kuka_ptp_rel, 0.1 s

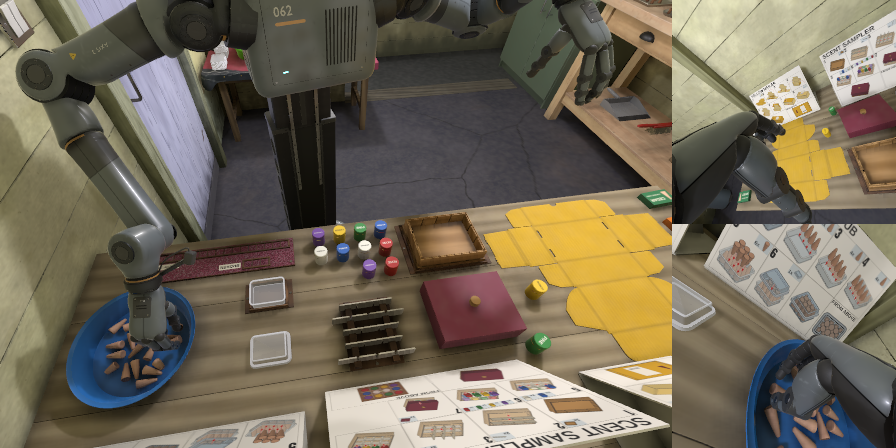R joints -11 77 -36 104 11 -30 81, 443 -460 857, -1 1 -100, 96 -29 -1, 9, tips 17 29 124, 25 65 125, 6 44 75, -13 40 67. L joints -25 60 57 126 -107 92 -167, 371 420 1226, 1 0 -100, -98 -17 -1, 96, tips 17 13 122, 29 -106 123, 6 -107 125, -18 -107 121. Torso joints 787. Base. Camera 796 -207 1551, -59 21 -78, 35 94 -1

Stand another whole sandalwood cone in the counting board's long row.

R: PTP_REL {A1 0.20, A2 -0.94, A3 -0.22, A4 -0.85, A5 -0.50, A6 0.18, A7 -0.22}
R: GRIP(9.5)
L: PTP_REL {A1 -0.03, A2 -0.06, A3 0.06, A4 0.01, A5 0.01, A6 0.01, A7 -0.06}
